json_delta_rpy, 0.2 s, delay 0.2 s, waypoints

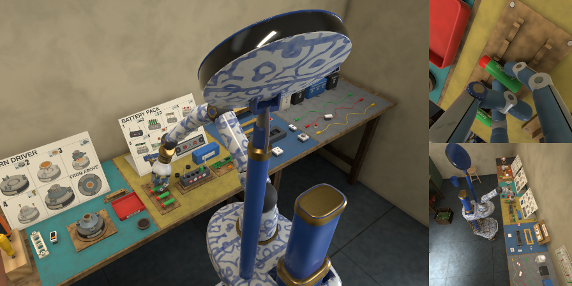R 543 187 38, 1 35 -94, 1 -94 -35, 23, tips 0 29 103, 15 6 151, -14 5 151. Base. Camera -481 571 1138, 64 -45 -62, -57 -82 0

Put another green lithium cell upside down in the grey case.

{"arm": {"position": {"x": -1.4, "y": -7.5, "z": 75.8}, "rotation": {"roll": 0.0, "pitch": 0.0, "yaw": -0.8}, "grip": 0.06, "thumb": {"thumb_x": 0.0, "thumb_y": -0.3, "thumb_z": -1.3}, "index": {"index_x": -14.0, "index_y": -1.9, "index_z": -5.2}, "middle": {"middle_x": 13.5, "middle_y": -3.0, "middle_z": -5.3}}, "base": {"forward": 0.1, "left": 0.5, "turn_left": 0.0}}
